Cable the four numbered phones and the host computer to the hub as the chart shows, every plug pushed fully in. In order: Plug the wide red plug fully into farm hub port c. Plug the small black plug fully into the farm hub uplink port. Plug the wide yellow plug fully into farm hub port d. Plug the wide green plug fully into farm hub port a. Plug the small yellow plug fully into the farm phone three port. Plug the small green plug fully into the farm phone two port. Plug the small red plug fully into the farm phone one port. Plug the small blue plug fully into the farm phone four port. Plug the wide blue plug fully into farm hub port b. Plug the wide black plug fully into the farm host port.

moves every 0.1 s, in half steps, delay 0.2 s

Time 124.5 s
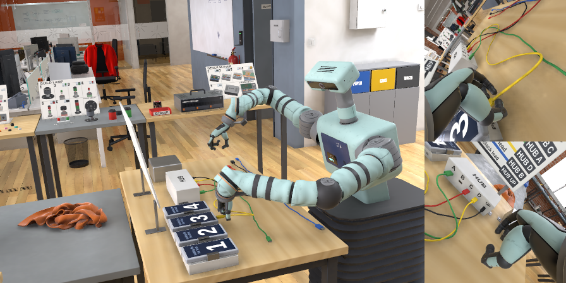C516 R496638706500600500404500472014t514520591i514559592m505537562e562594774 L498663593499600500527500404004t515473590i515448592m506464562e572626551

Lt500497500i501506499
Lt500497500
Lt500499499i500502499
Lt501495497i501505497m500500499
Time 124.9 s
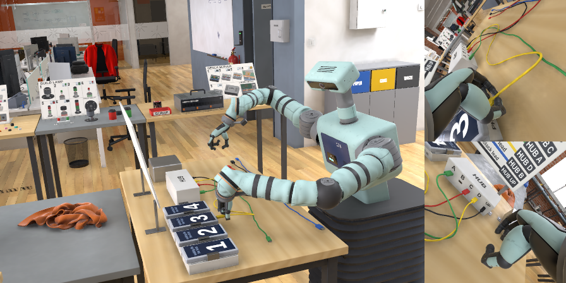C516 R496638706500600500404500472014t514520591i514559592m505537562e562594774 L498663593499600500527500404000t515469591i516455592m506464562e572626551

Lt501492495i502508495m500500497
hold
Lm500500497
Lm500500497
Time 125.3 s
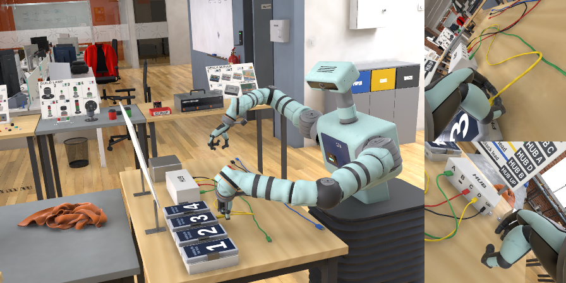C516 R496638706500600500404500472014t514520591i514559592m505537562e562594774 L498663593499600500527500404000t515469590i516456591m506464561e572626551

hold
Lm500500497
L503496500
Lm500500497
L500496500
L497494500m500499498
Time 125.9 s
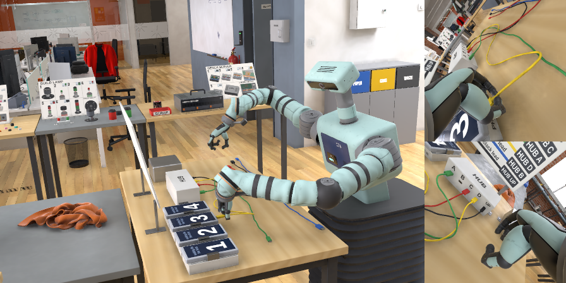C516 R496638706500600500404500472014t514520591i514559592m505537562e562594774 L498663593500600500527500404000t515469590i516456591m506464556e572626551

L496496498
L495498494
L493498493m500499499
L492498494
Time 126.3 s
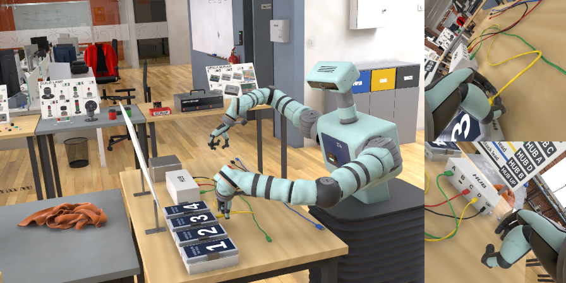C516 R496637706500600500404500472014t514520591i514559592m505537562e562594774 L497663593499600500527500404000t515469590i516456591m506463553e571626552

L490500495
L489500494
L489500494
L490498495
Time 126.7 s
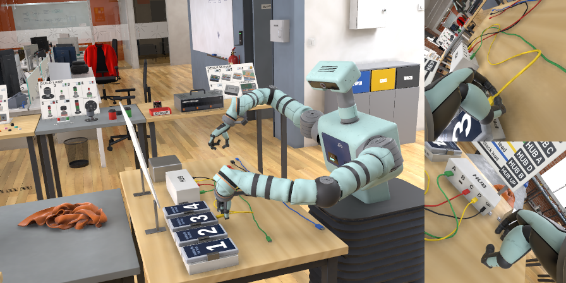C516 R497637706500600500404500472014t514520591i514559592m505537562e562594774 L497663593499600500527501404000t516469590i516457591m506462552e570626553

hold
hold
hold
L499498496t499493497i501506497m500500501
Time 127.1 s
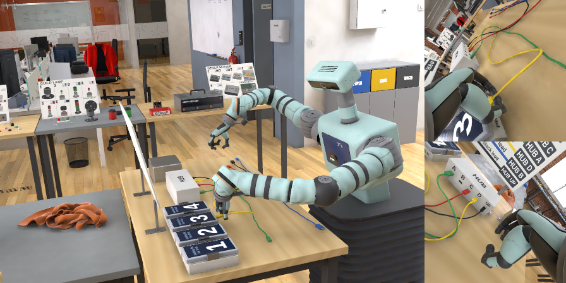C516 R497637707500600500404500472014t514520591i514559592m505537562e562594774 L496663593499600500527501404000t516469590i516457591m506462552e570626553

L504496499t499498499i500500499m500501504
L506496500500500497500t498503500i499494500m500502507
Lt499505501i499492501m500501505
Lt498505501i499492501
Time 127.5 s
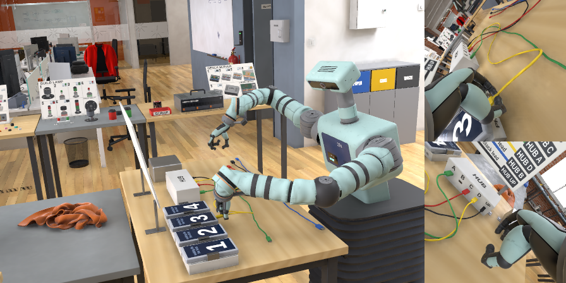C516 R496638706500600500404500472014t514520591i514559592m505537562e562594774 L496663593499600500527500404000t516469590i516456591m506462553e570626553

L506492500t498504501i499494501m500500502
L506488500t499502500i500498500m499500504
L506484500t500501500
L511472501t500499500i500501500
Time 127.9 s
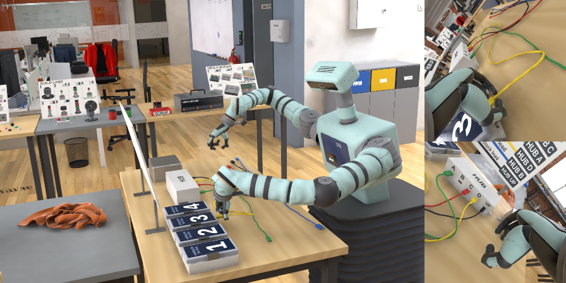C516 R496638706500600500404500473014t514520591i514559592m505537562e562594774 L496663593500600500527500404005t515473591i515448592m506463559e570626552

L515466502m500500501
L513476502t500499500
L506490500
hold
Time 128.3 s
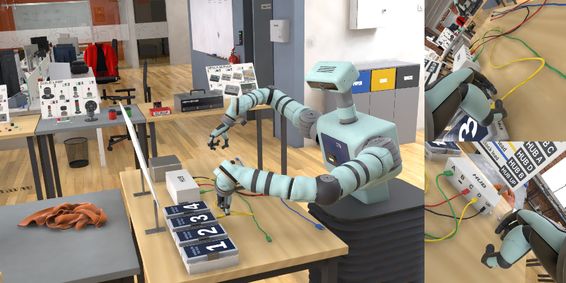C516 R496638706500600500404500472014t514520591i514559592m505537562e562594774 L498658593500600500527500404005t514474591i515447592m505464562e571623551

hold
L508480500500498500500
L518464502500496500500
L534454508500488500500
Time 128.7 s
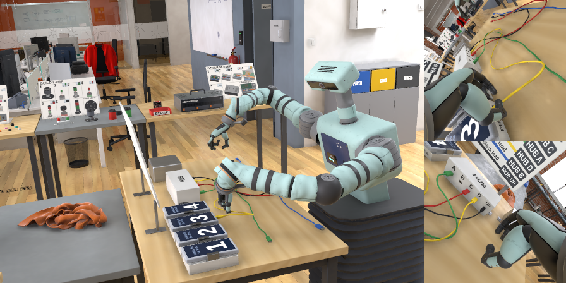C516 R496638706500600500404500472014t514520591i514559592m505537562e562594774 L498657593500600500527500404005t514473591i515447592m505464562e571623551

L548450508500478500500t500503500i500497500
L550460493500472500500t500505500i499495500e545472454
L545474478500468500500
L539488465501466499500
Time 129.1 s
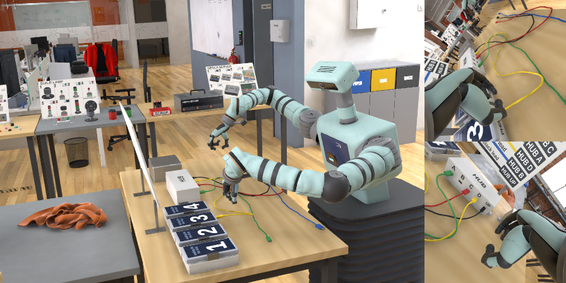C516 R496638706500600500404500472014t514520591i514559592m505537562e562594774 L505648595500600500536500407005t514474591i515447592m505464562e577618544

L534494457503466500500
L531496454501464499500
L530498452500464500500
L531498451500466500500
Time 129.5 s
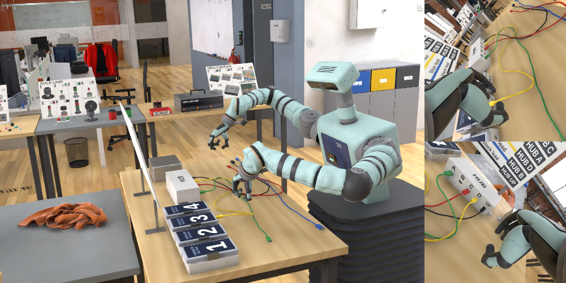C516 R496638706500600500404500472014t514520591i514559592m505537562e562594774 L513645588499600500559500419012t514478591i514443592m505464562e589614535

L532496452500466500500
L530498452500466500500
L530498452501466499500
L531498454500466497500
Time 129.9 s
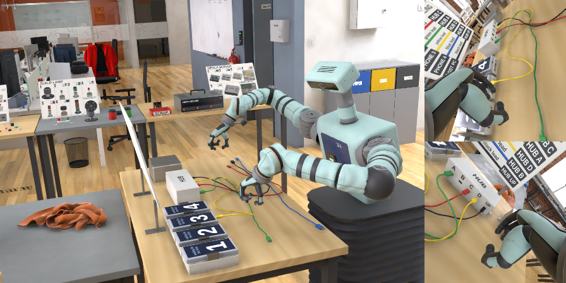C516 R496638706500600500404500472014t514520591i514559592m505537562e562594774 L519645577499600500578501438012t514478591i514442592m505464562e601610528

L529500455499464499500
L526510458500464500500
L523524463500466500500
L516540475500470500500
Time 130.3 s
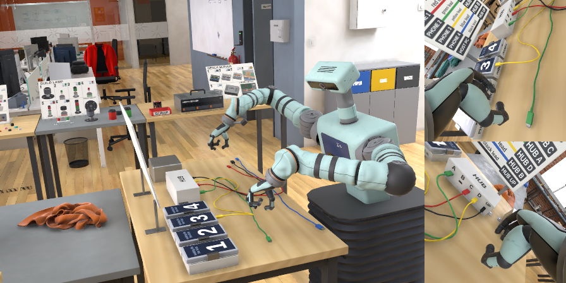C516 R496638706500600500404500472014t514520591i514559592m505537562e562594774 L526645567500600500592500461012t514478591i514442592m505464562e613606525

L509550489500476500500
L504548496500482500500
L503536500499488499500
L503518500
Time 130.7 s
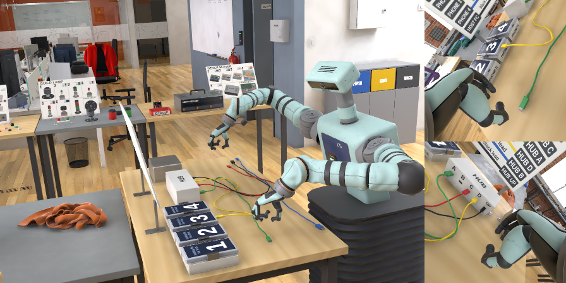C516 R496638706500600500404500472014t514520591i514559592m505537562e562594774 L529654561500600500599500483012t514478591i514442592m505464562e618607524

L503504500
hold
hold
hold
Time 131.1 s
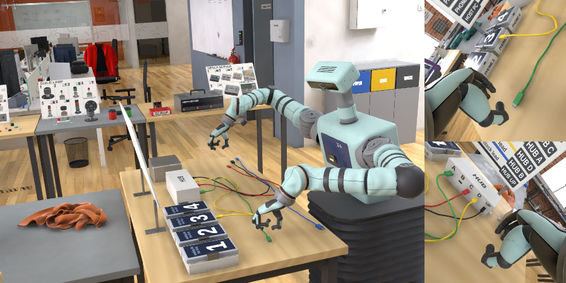C516 R496638706500600500404500472014t514520591i514559592m505537562e562594774 L529659561500600500599500489012t514478591i514442592m505464562e618608524

hold
L501496501
hold
L501498501
L501498501
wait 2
L503502506500490503500t500498499i500502499
L504510513500482503500t500496499i501505498m500500498
L505516517500476500500t500499499i500502499m500499500
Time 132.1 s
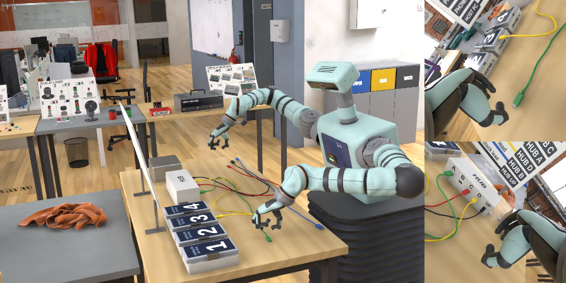C516 R496638706500600500404500472014t514520591i514559592m505537562e562594774 L529659561500600500599500488012t514478591i514442592m505464562e618609524

L506518519500474500500t500500501
L505520517500476500500t500501501i500499501m500500501
L505522514500478500500
L504524510500484500500
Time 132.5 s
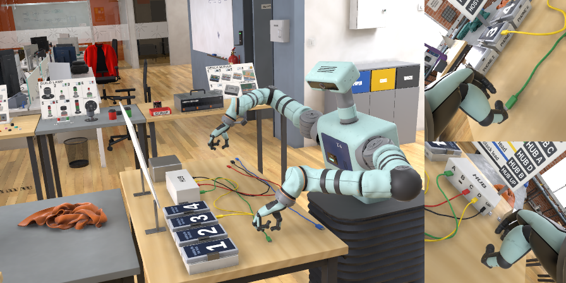C516 R496638706500600500404500472014t514520591i514559592m505537562e562594774 L530663565500600500600500505009t514476590i515445591m505463562e615611524

L504524507500490500500
L504520504e487508504
L503516500
hold
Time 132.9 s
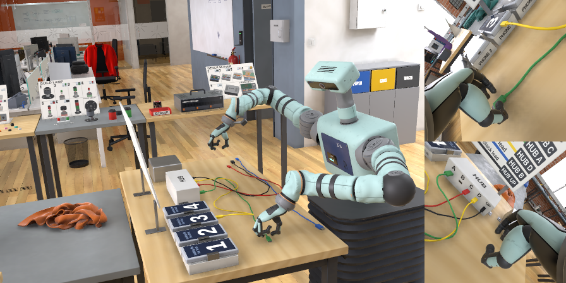C516 R496638706500600500404500472014t514520591i514559592m505537562e562594774 L530669567500600500598500518010t514477591i515444592m505464562e611614525

L503500500
hold
hold
Lt500497500i500502500
Lt500495500i500505500
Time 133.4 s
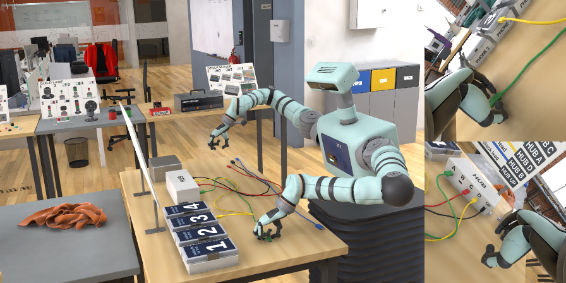C516 R496638706500600500404500472014t514520591i514559592m505537562e562594774 L530671567500600500598500519010t514477591i515444591m505464562e611615525

hold
Li500505501
Li500504501
Lt500503500i500500501
L503502500t501499498i501503498m500500499
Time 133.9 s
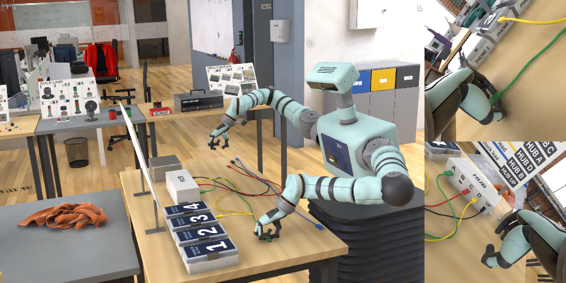C516 R496638706500600500404500472014t514520591i514559592m505537562e562594774 L530671567500600500598500519003t514472591i515449591m505464562e611615525

Lt501494496i501506496m500500497
L503500500t501491495i501509495
Li501508496m500500497
Lt501491496i502509496m500500497
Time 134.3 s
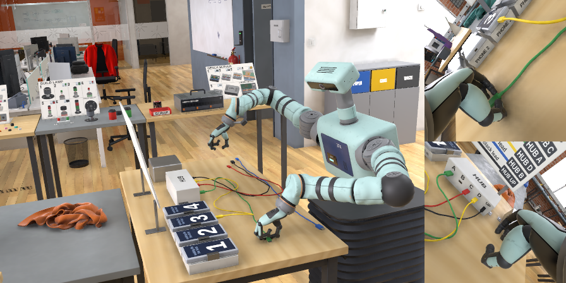C516 R496638706500600500404500472014t514520591i514559592m505537562e562594774 L530671567500600500598500519003t515473590i516451590m505464561e611615525

hold
Li502510496m500500497
Lt501490496
L501494501t501487494i501513493m500500497
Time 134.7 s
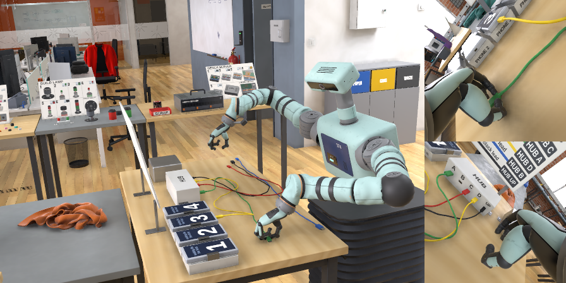C516 R496638706500600500404500472014t514520591i514559592m505537562e562594774 L530671567500600500598500518002t515472590i516451591m505464557e611615525

L501482501t502485492i502514491
L501466501500502500500t502483491i502516490m500499498
L500456503500510500500
L498456504500520500500m500499499
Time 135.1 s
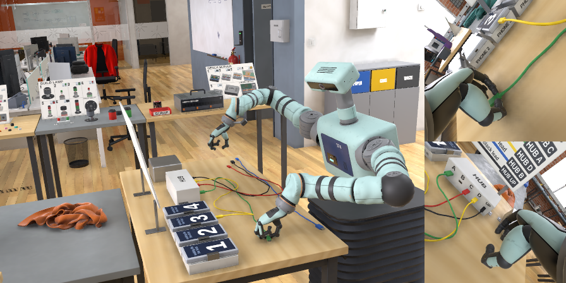C516 R496638706500600500404500472014t514520591i514559592m505537562e562594774 L530670567500600500598500518002t515472590i517452591m505464554e611614525

L496466504500526500500
L493476504500532500500
L493482504500536500500
L494486505501536501500
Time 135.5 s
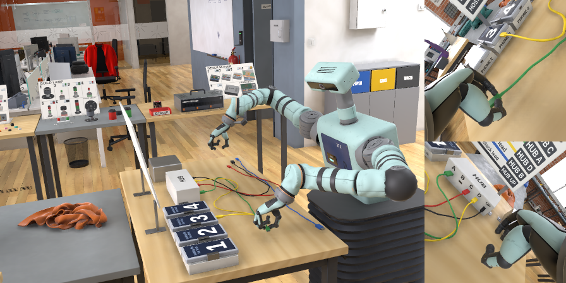C516 R496638706500600500404500472014t514520591i514559592m505537562e562594774 L529662568500600500600500505002t514472590i515452592m505462553e613610525

L494486505501536501500
L494484505500536500500
L495484507500536500500
L494486508500538500500
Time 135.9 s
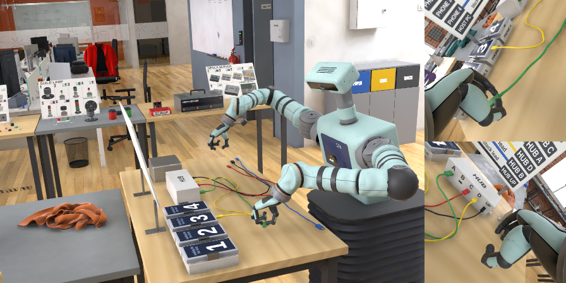C516 R496638706500600500404500472014t514520591i514559592m505537562e562594774 L527659569500600500598500478002t514472590i515452592m505462553e613610525

L493486507500538500500
L494486505500536500500
L494486505500536500500
L494486505500538500500
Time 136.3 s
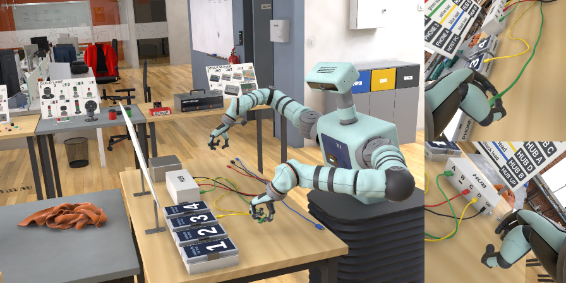C516 R496638706500600500404500472014t514520591i514559592m505537562e562594774 L525656570500600500587500451002t514472590i515452592m505462553e611611525

L494486505500538500500
L493484507500536500500
L494484508500536500500
L495486507500536500500
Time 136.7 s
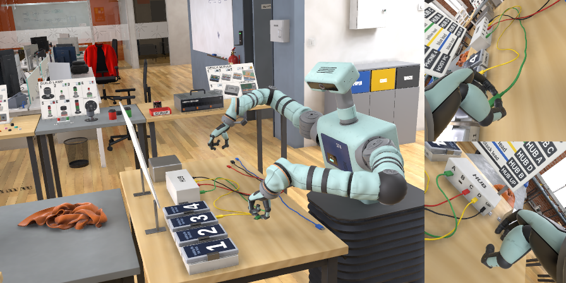C516 R496638706500600500404500472014t514520591i514559592m505537562e562594774 L524654572500600500570500429002t514472590i515452592m505462553e606613526

L494486505500536500500e464504516
L491488505499536501500e462502518
L488494505499536501500
L484510503500534500500
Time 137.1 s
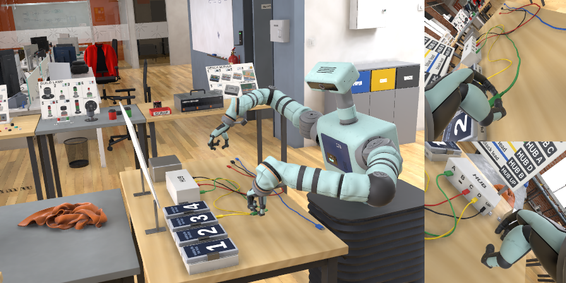C516 R496638706500600500404500472014t514520591i514559592m505537562e562594774 L522651573500600500548500412002t514472590i515452592m505462553e599615529

L477532499500524500500
L475546496500514500500
L479542495
L488528495
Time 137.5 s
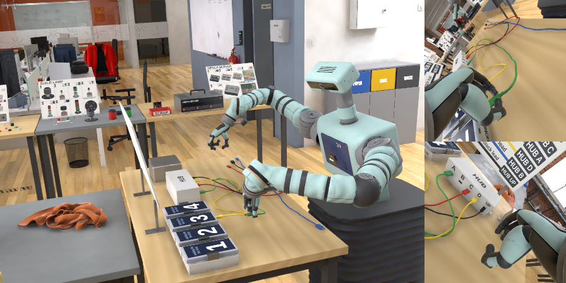C516 R496638706500600500404500472014t514520591i514559592m505537562e562594774 L518654573500600500525500403002t514472590i515452592m505462553e591618533

L496512498
hold
hold
L489498497499496499500
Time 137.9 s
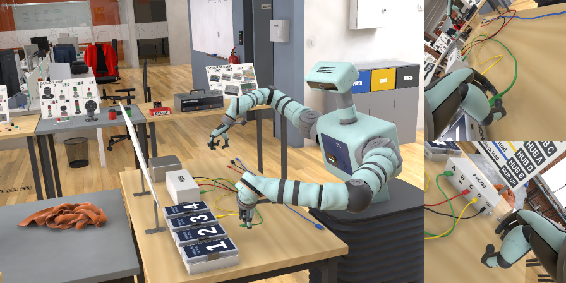C516 R496638706500600500404500472014t514520591i514559592m505537562e562594774 L514661572500600500523500403002t514472590i515452592m505462553e588622535

L474500491500494497500
L467500490500494497500
L467500490500494497500
L474498491499496499500
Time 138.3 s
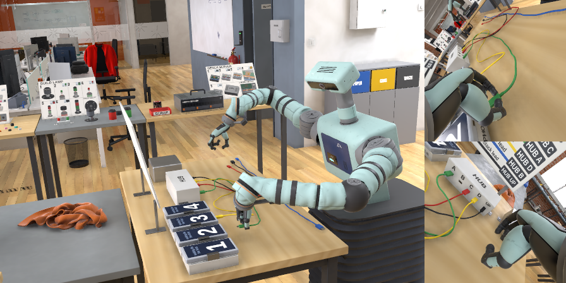C516 R496638706500600500404500473014t514520591i514559592m505537562e562594774 L511662572502600500525500403002t514472591i515452592m505462553e585622537

L481496493
hold
hold
hold
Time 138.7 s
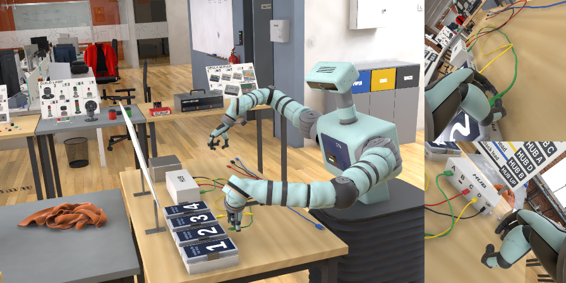C516 R496638706500600500404500472014t514520591i514559592m505537562e562594774 L504662570503600500527499404002t514472591i515452592m505462553e579622542

L499498499
L496498498
L497496500
L499496499
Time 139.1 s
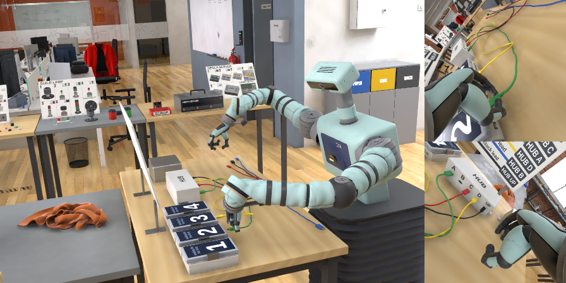C516 R496638706500600500404500472014t514520591i514559592m505537562e562594774 L504662569503600500528499404002t514472591i515452592m505462553e579622543

L499498499
L499498499
L499496499
L499496499
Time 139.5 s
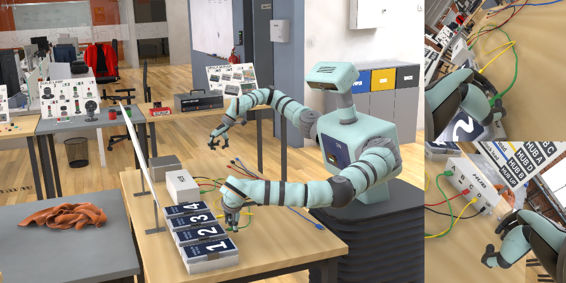C516 R496638706500600500404500472014t514520591i514559592m505537562e562594774 L503662569503600500528499404002t514472591i515452592m505462553e578622544

L496498498t503483491i504516488
L496498498
L495498497503504500500
L495498497503506500500
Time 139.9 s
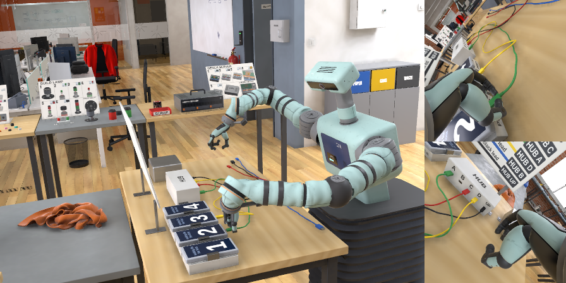C516 R496638706500600500404500472014t514520591i514559592m505537562e562594774 L502662569503600500527499404002t515472591i515452592m505462553e577622545

L496496496500504500500
hold
L499498496
hold
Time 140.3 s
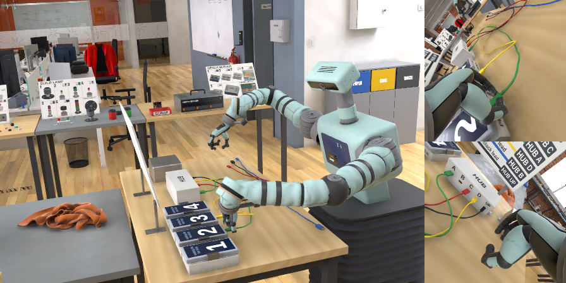C516 R496638706500600500404500472014t514520591i514559592m505537562e562594774 L501662569503600501524500403002t518472591i515452592m505462553e575622547

Lt499482490i504517487
L497498494t499481489i504518486
L496498493t499481488
L495498491i504519485
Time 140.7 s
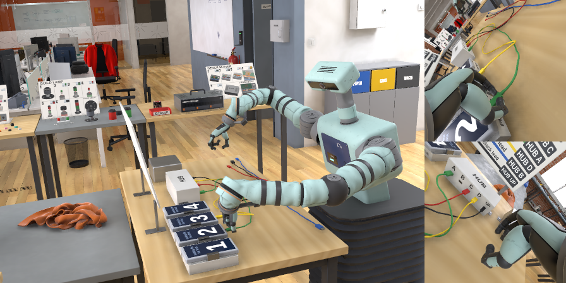C516 R496638706500600500404500472014t514520591i514559592m505537562e562594774 L501662569503600501524500403002t518472591i515452592m505462553e575622547

L495500491t499483490
L493500493
L493500493
L493500493
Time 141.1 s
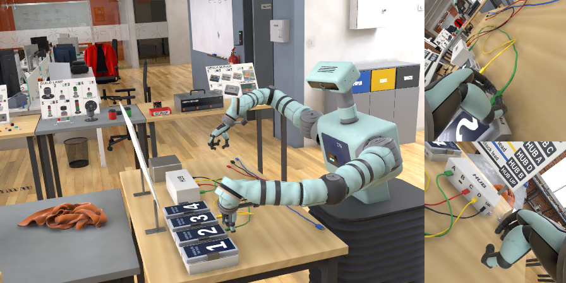C516 R497638707500600500404500472014t514520591i514559592m505537562e562594774 L500662568503600501524500403000t518470589i516451592m505462553e574622548

hold
L496500493t498484492
hold
Lt499488494i503515489
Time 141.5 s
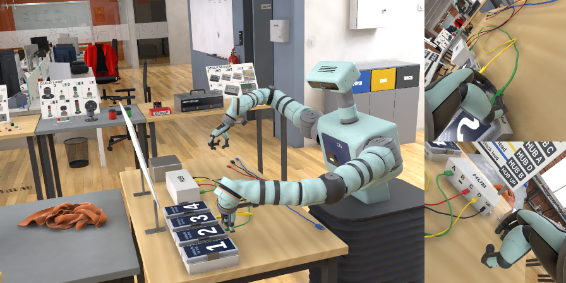C516 R496638707500600500404500472014t514520591i514559592m505537562e562594774 L500662568503600501524500403000t518470589i516451592m505462553e573622548

L499498496t500496498i501506497
L502498496t500501500i501500500
L503498497i500499500
Lt499502500i500499500
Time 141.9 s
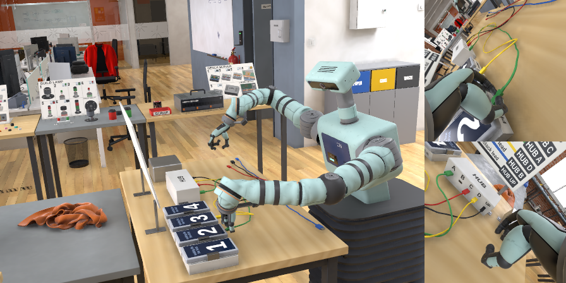C516 R496638706500600500404500472014t514520591i514559592m505537562e562594774 L500662568503600501524500403001t518470590i516451592m505462553e573622548

Lt499502500i499498499
L507496499
L511498501
L515500505500498503500t500499500
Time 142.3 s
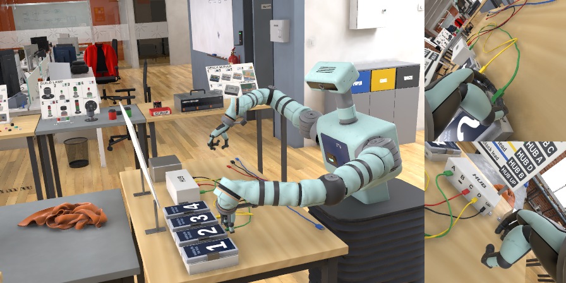C516 R496638706500600500404500473014t514520591i514559592m505537562e562594774 L499662568503600501524500403005t518472590i516448592m505462553e573622548

L518502505498496504500
L521500505500496503500
L520500504500498503500
L515500505500498503500
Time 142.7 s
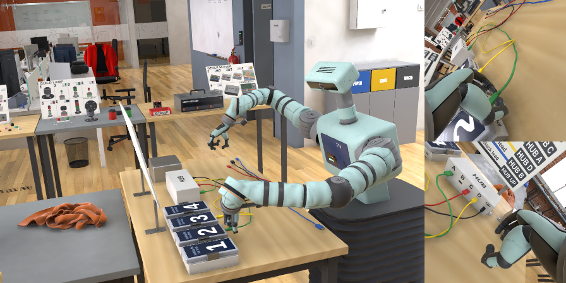C516 R496638706500600500404500472014t514520591i514559592m505537562e562594774 L502663569501600500526499404005t518472590i515447592m505462553e577623544

L510500502t499501500i500499500m500501502
Lt498502500m500500505
Lm500500505
Lt498498501i500503500m500500508
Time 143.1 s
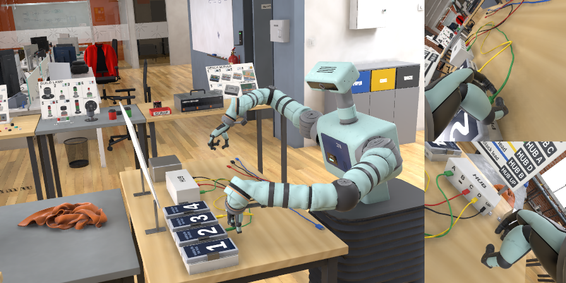C516 R496638706500600500404500472014t514520591i514559592m505537562e562594774 L505663569500600500527500404004t517472590i515447592m505463554e581624541

Lt498496501i500505500
Li500505500
Lt499496500i500505500
Lt500497500i501505500
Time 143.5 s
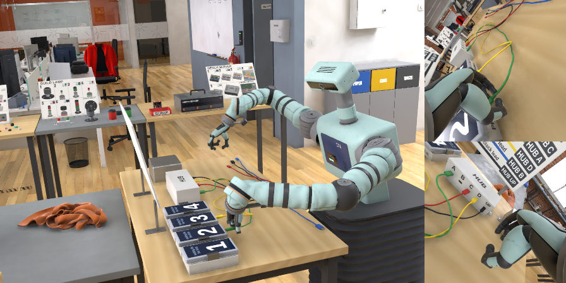C516 R496638706500600500404500472014t514520591i514559592m505537562e562594774 L505663569500600500527500404002t515471591i515450592m505463562e581624541

Li501505500
Lt500497500i500501500
Lt500499499i500503499
Lt501495497i501506497m500500498
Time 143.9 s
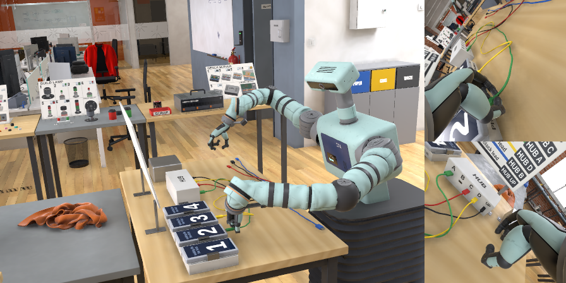C516 R496638706500600500404500472014t514520591i514559592m505537562e562594774 L505663570500600500527500404000t515468591i516454593m505463562e581624541

Lt501493496i502509495m500500497
Lt501492496i502509495
L501496501m500500497
Lm500500497
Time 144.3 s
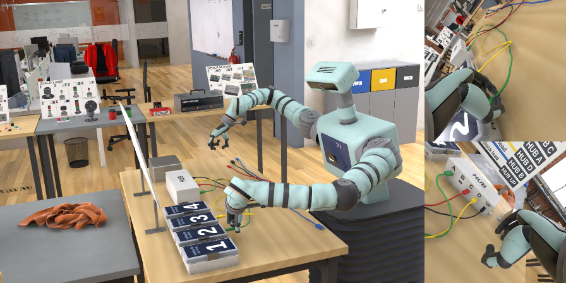C516 R496638706500600500404500472014t514520591i514559592m505537562e562594774 L505663569500600500527500404000t515468590i517455592m505463560e581624541

hold
Lt499495497i496504497m500500497
L504496502t499497498i496502498
Li496503498m500500498
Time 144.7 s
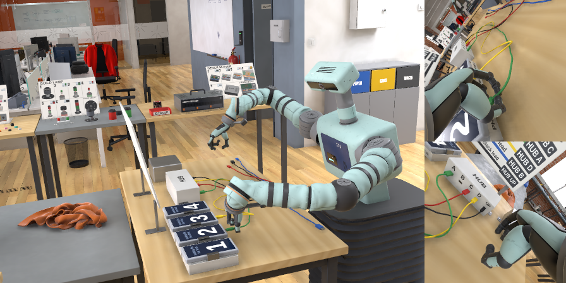C516 R496638706500600500404500472014t514520591i514559592m505537562e562594774 L504663570500600500527500404000t516468590i521456592m505463557e580624541

L500496500m500500498
L496494498
L495496497t500496499i501504498
L495498497t500495498i501505497
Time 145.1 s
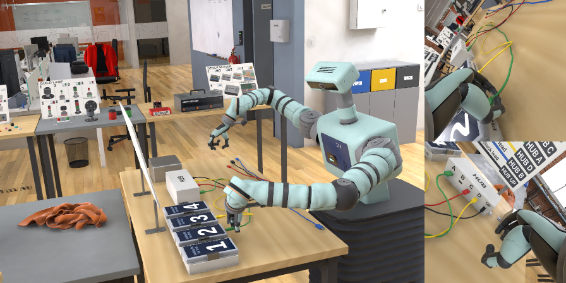C516 R496638706500600500404500472014t514520591i514559592m505537562e562594774 L504663570500600500527500404000t515468590i516455592m505463555e580624541

L493500498t500494498i501506497m500499499
L492500497
L490500495t500493497i502507496
L489500494i502508496
